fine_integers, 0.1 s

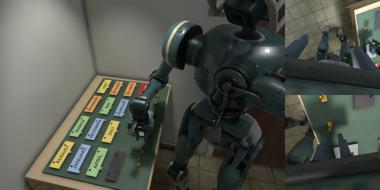R 252 -244 95, -1 1 -100, 53 -85 -1, 26. L 339 98 438, 0 0 -100, 0 -100 0, 110. Base. Camera 678 199 862, -54 -55 -64, -70 71 -2
25226,-24365,9452,-30125,-8555,67,2611,33873,9828,43752,-31412,4,-5,11000,0,0,0

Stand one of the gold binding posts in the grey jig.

26204,-22562,9085,-30086,-8554,32,2611,33866,9827,43783,-31417,1,-1,11000,-14,7,0
